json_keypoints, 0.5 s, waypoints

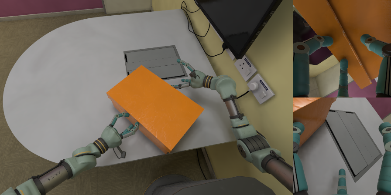R 712 -88 136, 66 65 -39, 71 -70 4, 142, tips 0 -83 146, 71 41 147, -71 41 147. L 495 197 135, 58 -78 -24, -16 17 -97, 59, tips 0 48 148, 30 -10 145, -30 -12 144. Camera 241 175 761, 50 -10 -86, -18 -98 0
{"right": {"points": [633.1, -165.2, 182.4, 654.2, -30.7, 133.1, 769.6, -144.4, 138.9], "thumb": [0.0, -83.0, 145.9], "index": [70.7, 40.8, 146.7], "middle": [-70.8, 40.9, 146.7]}, "left": {"points": [426.0, 291.0, 163.4, 489.0, 204.3, 96.5, 501.9, 190.5, 173.4], "thumb": [0.0, 48.5, 148.1], "index": [30.1, -10.5, 144.6], "middle": [-30.0, -12.0, 144.4]}}

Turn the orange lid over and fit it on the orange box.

{"right": {"points": [631.0, -158.7, 178.6, 650.9, -23.6, 130.4, 767.3, -136.3, 135.0], "thumb": [0.0, -86.3, 142.4], "index": [66.2, 37.8, 146.7], "middle": [-65.8, 37.8, 146.7]}, "left": {"points": [430.4, 286.0, 159.4, 492.7, 198.3, 92.6, 505.4, 184.7, 171.2], "thumb": [0.0, 43.0, 146.6], "index": [30.1, -17.5, 146.7], "middle": [-30.0, -17.0, 146.4]}}
